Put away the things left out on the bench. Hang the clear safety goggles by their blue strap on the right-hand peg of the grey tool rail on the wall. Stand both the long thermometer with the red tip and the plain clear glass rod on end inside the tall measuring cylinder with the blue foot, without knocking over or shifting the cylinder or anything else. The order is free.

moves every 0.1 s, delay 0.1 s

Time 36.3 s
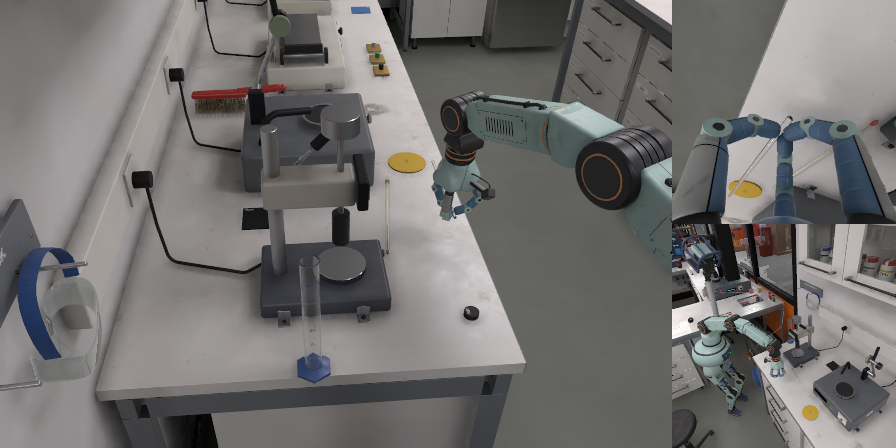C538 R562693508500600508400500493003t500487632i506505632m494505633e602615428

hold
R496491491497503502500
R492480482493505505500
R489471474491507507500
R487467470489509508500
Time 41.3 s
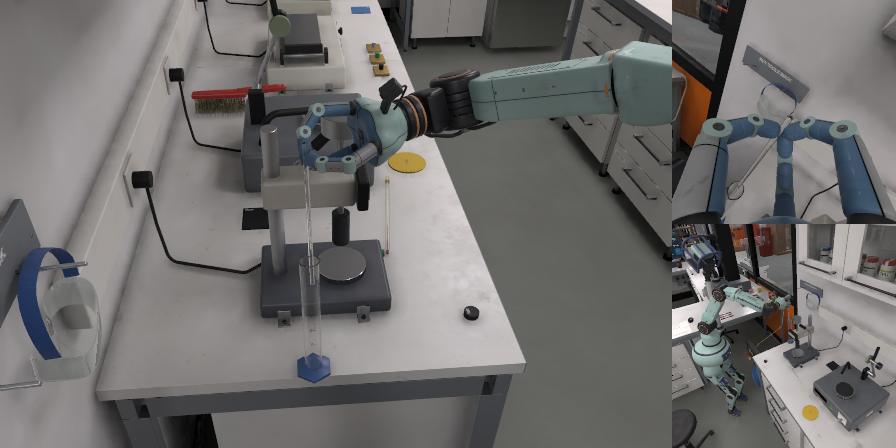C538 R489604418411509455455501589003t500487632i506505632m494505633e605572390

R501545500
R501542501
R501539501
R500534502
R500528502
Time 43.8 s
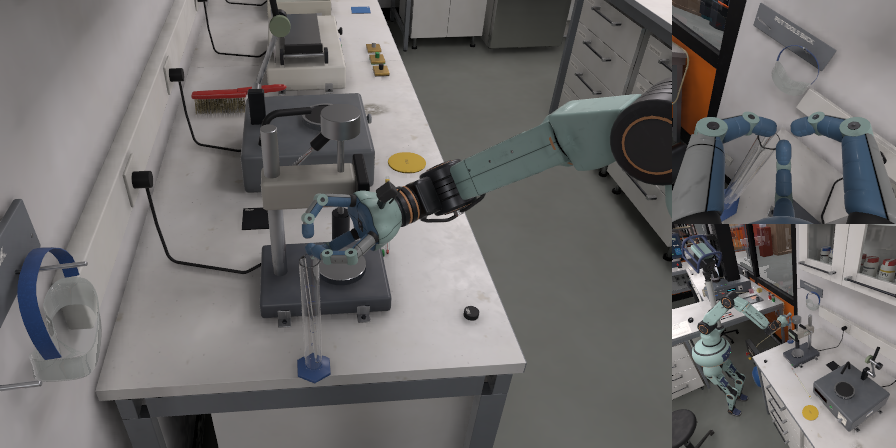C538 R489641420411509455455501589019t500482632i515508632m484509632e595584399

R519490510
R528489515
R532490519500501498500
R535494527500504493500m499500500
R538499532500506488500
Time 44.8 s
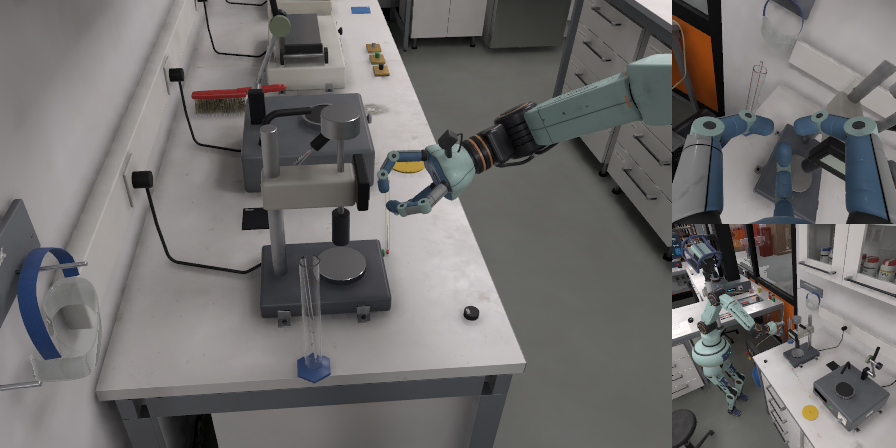C538 R521640447411536471474512596025t500479632i518510633m482510632e613573400

R517513535501511484500
R511515535501511484500
R508517536501511485500
R505518536502512485500
R503519536502512485500
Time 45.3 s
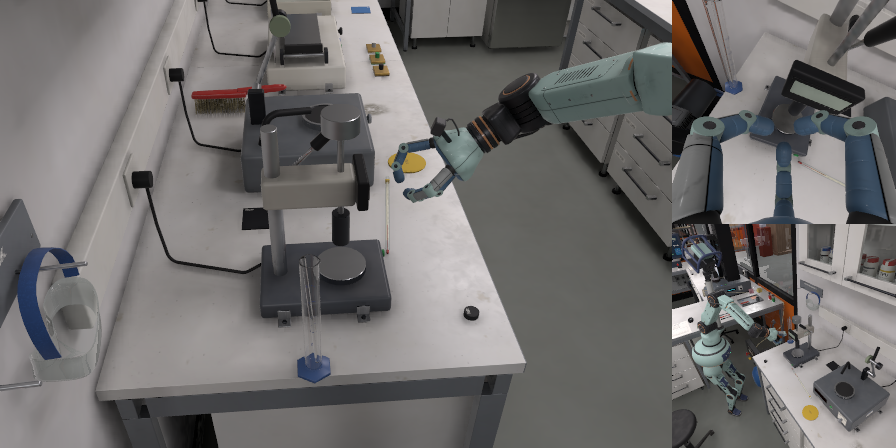C538 R529649467422561489498516599025t500479632i518510633m482510632e615575404

R501521535503512486500
R501522535503513486500
R500523534503513487500
R499525534504513487500
R499526534504514487500
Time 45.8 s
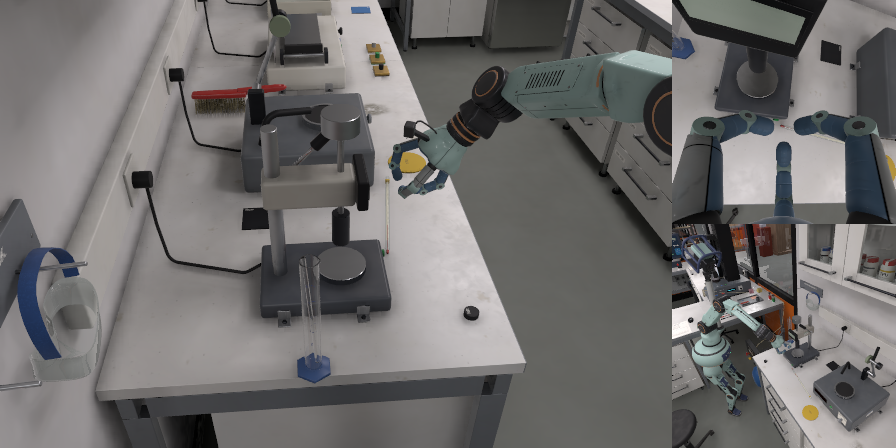C538 R531661488440580508525509596025t500479632i518510633m482510632e610583410

R499527533505514488500
R498529531505514488500
R497531530506514488500
R496533529506514489500
R495534527507513490500
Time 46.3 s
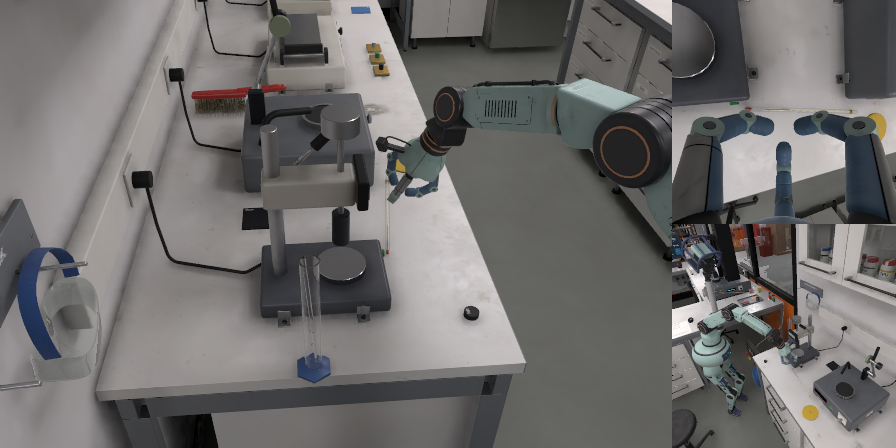C538 R531678506464589528550493586025t500479632i518510633m482510632e601598418

R495535523507511491500
R495534519506510492500
R495529514
R494522509502502498500
R496513504
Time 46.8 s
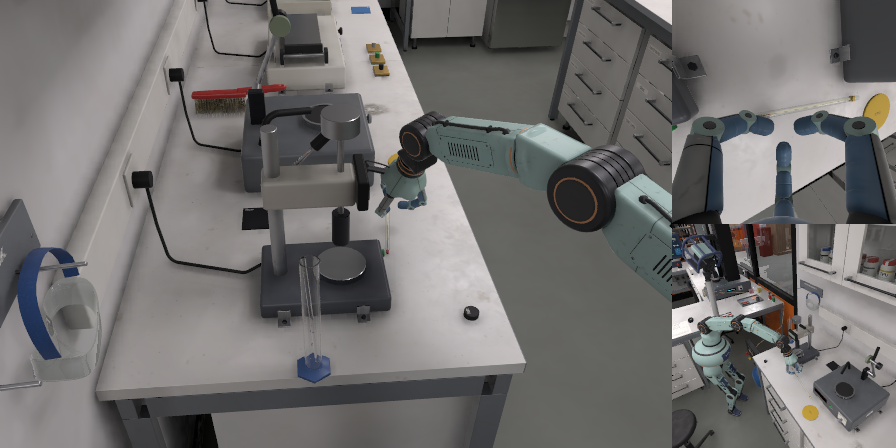C538 R530694518482590540562479576025t500479632i518510633m482510632e592620424

R498505501
hold
hold
R497509502t500497500i502502500m498501500
R495518504
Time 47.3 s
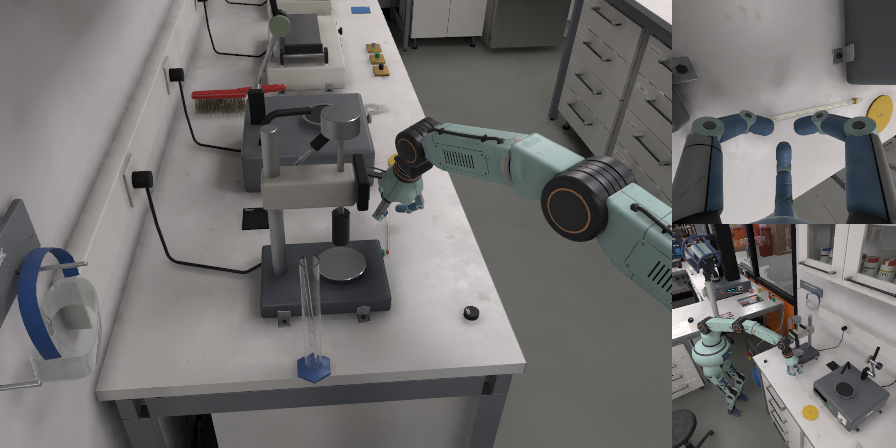C538 R529697519482590541562478575025t500479632i518510633m482510632e591625424

R495519504i502501500
R497514503m499501500
R499512501
R499511501
R500509500
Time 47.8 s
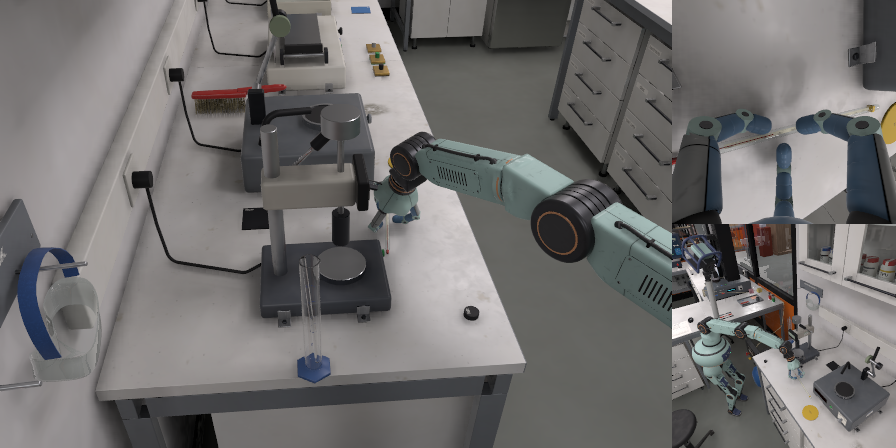C538 R527705520482590540562478576030t500476632i520511633m480512633e590636426

R500508500
R500504500
R500503500
hold
Rt500499502
Rt500504501i496498500m503497501
hold
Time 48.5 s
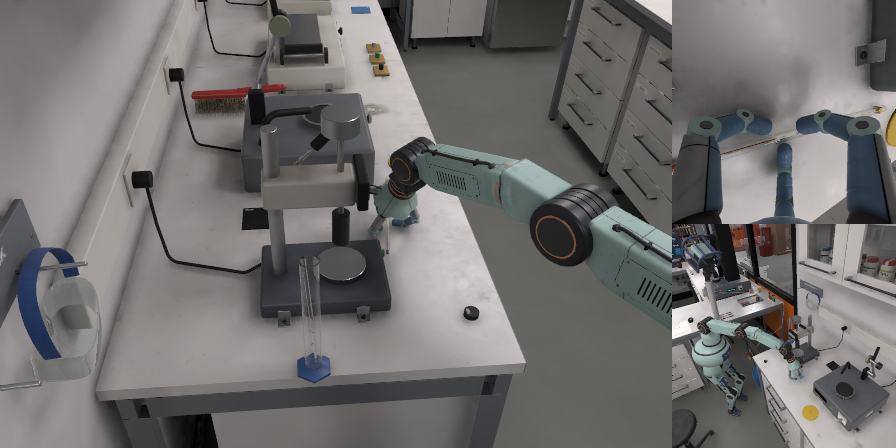C538 R527708520482590540562478576030t500477632i520511633m481512632e590638426

Rt500504501i496498500m503497501
Rt500503501i496497500m503497501
Rt500503501i496497500m504497501
Rt500503500i496497500m504497500
Rt500503500i495498500m504497500
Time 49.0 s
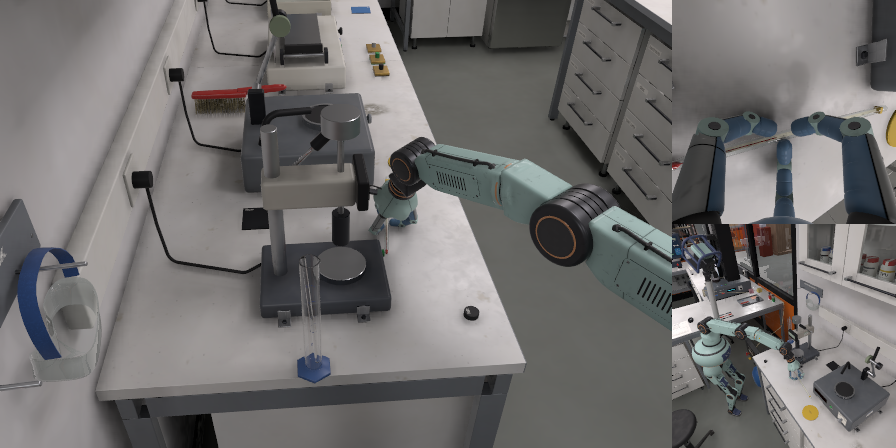C538 R527708520482590540562478576017t500483632i515508633m486509633e590638426

Rt500504500i495498500m499500500
Ri499500500m499500500
Rt500505500
Rt500505500
Rt500505500
Rt500505500
Rt500506499
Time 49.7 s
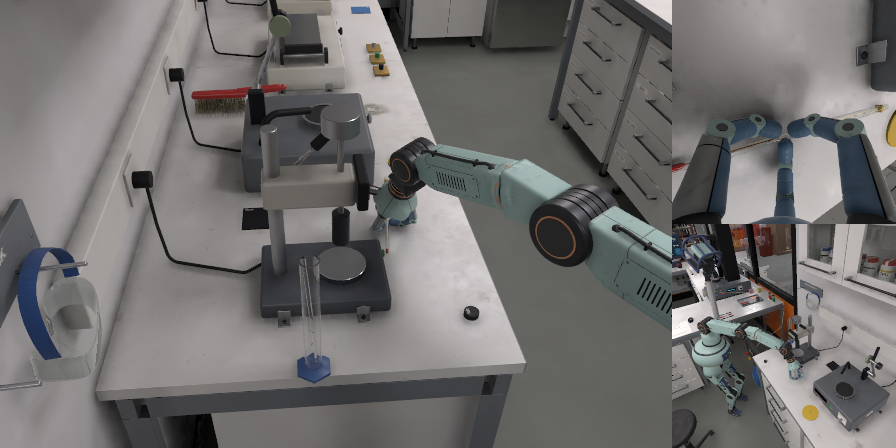C538 R527708520482590541562478575011t500490634i511506633m486510633e589639426

Rt500504499i499500500
Rt500502497i496498498m503496498
Rt500503496i495497496m505494496
R503500499i496497497
R507498496
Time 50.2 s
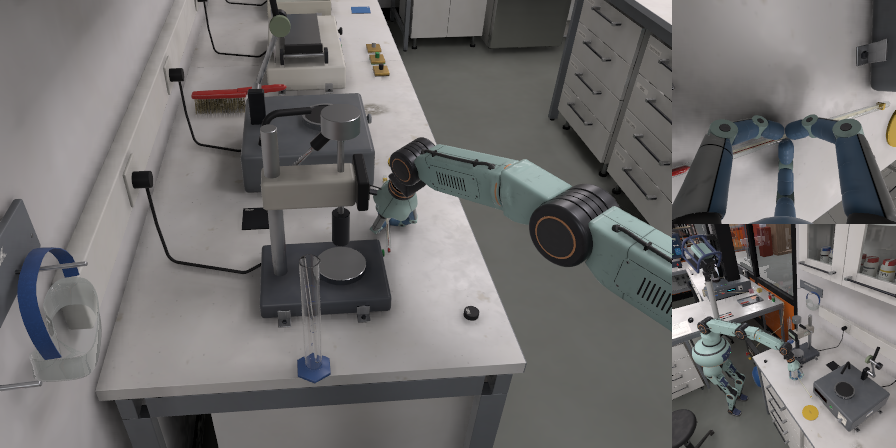C538 R527708520482590541562478575008t500492632i509504631m487511633e589639426

R511497491m504495497
R514497485t500502499i499501500m503496498
R516499476
R516500468
R513499462499500500500
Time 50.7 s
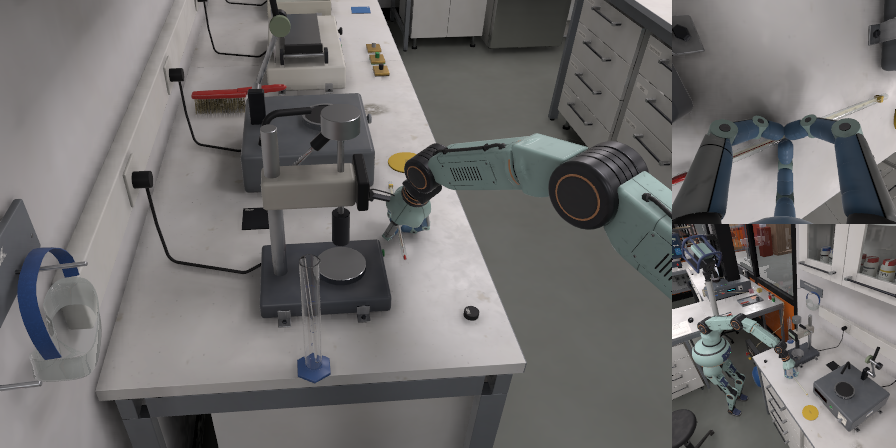C538 R534707512482589541562478575007t500492632i509504631m486510633e592619423

R512500457
R510501454m504496497
R508501454t500503498i499500499m505496497
R507500455i498500499
R506500457
